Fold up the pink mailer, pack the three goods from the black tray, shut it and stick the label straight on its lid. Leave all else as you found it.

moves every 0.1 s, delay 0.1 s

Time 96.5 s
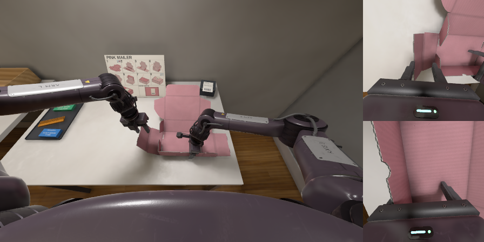C554 R512670323485599503504497600090e590579299 L450635335514599500598486488052e388541290 E500554

L539488491504532500531e518489517
L543497488505538500500e524490521
L541504487506542500500e523495520
L535511486507543499500e522499517
L529516484507544499500e521502515
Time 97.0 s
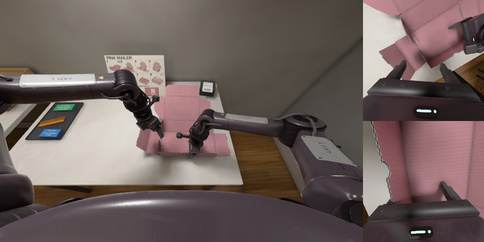C554 R511671323485599503504497600090e589579299 L468632329514599499574489434090e397538298 E500554

L525520484506543499500e520504514
L522523485506540499500e520506513
L518528490505532499500e518510512
L513533493503522499500e518516511
L508537499502512499500e514519509
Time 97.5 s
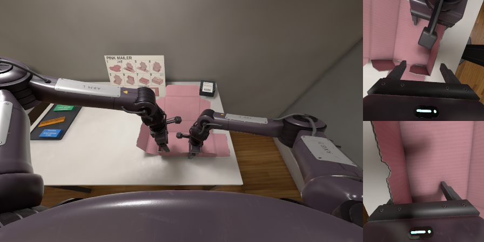C554 R511671323485599503504497600090e589579299 L482646321515599499504499400090e409542307 E500554

L505539502501505500500e513521508
L502538504e513522507
L501535506500500500500
L500529506
L500524505
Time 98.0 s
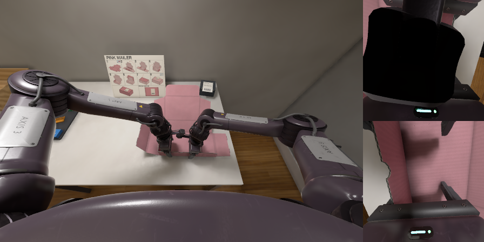C554 R511670323485599503504497600090e589579299 L484664323515599499496500400090e415551310 E500554

L500519505
R500509496 L500514504
R500500495 L500512503
R500488494
R500472497 L499511502
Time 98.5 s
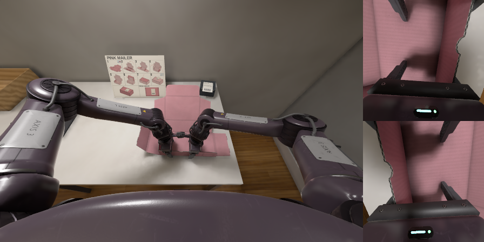C554 R512670323485599502504498600090e589579300 L485671325515599502496502400088e417556311 E500554

R500460498
R504457500499500501500e508473505 L499511500
R509459503499500502460e513464504 Le501510499
R520469508500500504460e524470493
R531480512500500506460
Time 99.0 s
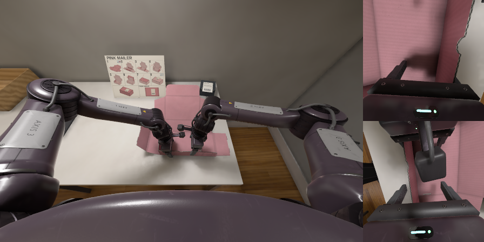C554 R514649322482598501504500600090e597565300 L485671325515599502496503400089e417557310 E500554

R543490515500499508500
R550498519500499509460
R551505522500500509460
R547509525500500508460
R540516528500500506460
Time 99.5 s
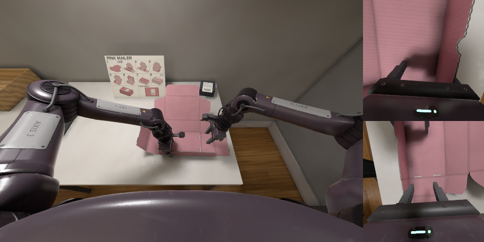C554 R539647332468595501503500600050e615562283 L484671325515599502496503400089e416557310 E500554

R533523532500500504460
R524527534500500502460
R516528536500501501500e481509522
R508525536499501502500e475509527
R502520537498500504500e469509528
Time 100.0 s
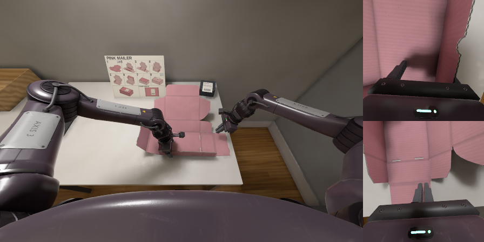C554 R553658348462592500504501600000e610565287 L484671325515599502496503400089e416557310 E500554

R498516536497500505500
R496512534498501504500
R497507521499501502500
R499502507
R501500501
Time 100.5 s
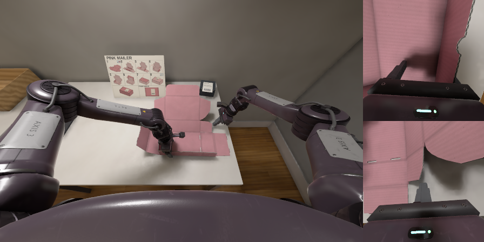C554 R553666365455589497503506600000e593570300 L484671325515599502496503400089e416557310 E500554

hold
R498501501500500502500
R486504502500500509500
R475506501500500515500
R476506497500501515500
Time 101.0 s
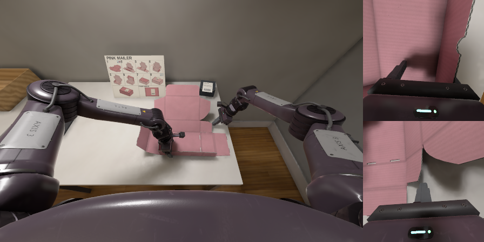C554 R549667365447585497503506600000e591573301 L484671325515599502496503400089e416557310 E500554

R482504492501503513500
R486504483499505509500
R488504474497507504500
R489503470493512499500
R488501470490517496500
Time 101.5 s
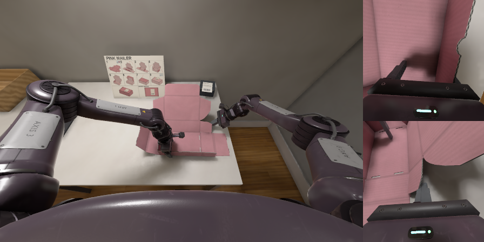C554 R544665361433574504514507599000e602577290 L484671325515599502497503400089e415557310 E500554

R481496478489523496500
R481490485487528496500
R480491488487530496500
R479493491488532496500e508502488
R478494493489533496500
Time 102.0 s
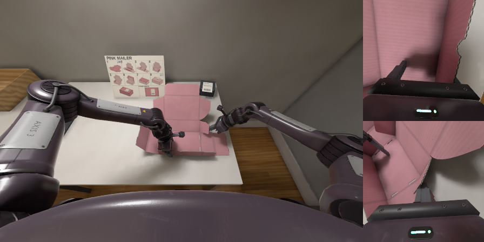C554 R537661351443581517558525577000e611579279 L484671326515599502497503400089e416557310 E500554

R478494496491532497500
R477496499494530498500
R476500502496528498500
R476505505498525497500
R477510508499520497500
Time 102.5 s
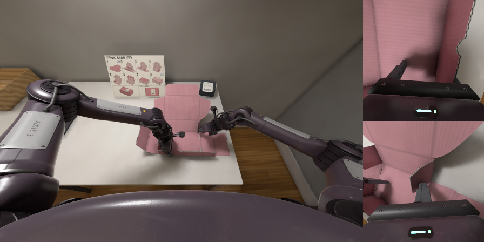C554 R525660350462586534591529529000e606586280 L484671325515599502497503400089e416557310 E500554

R479514511500515497500
R482515512501511496500
R490510508501506497500
R497501501500502499500
R504485491497500501500e506492501
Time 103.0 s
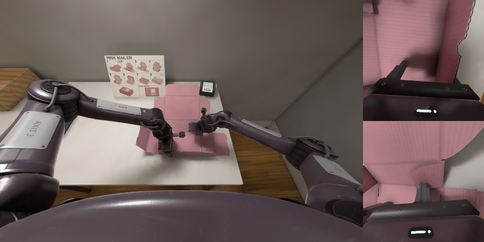C554 R517665355475588541597524509000e598591285 L484671325515599502497503400089e417557310 E500554

R507471481494499501500
R510466475493498501500
R513468470492497502500
R518473466491494503500
R523480461491491503500
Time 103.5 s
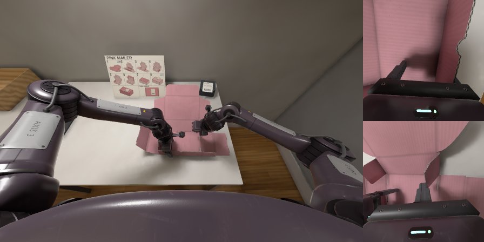C554 R522650342471591530596527509000e607584282 L484671325515599502497503400089e416557310 E500554

R528487455491489504500
R529492450492489504500
R528497448493490503500
R525502450494492503500
R520511458496494502500
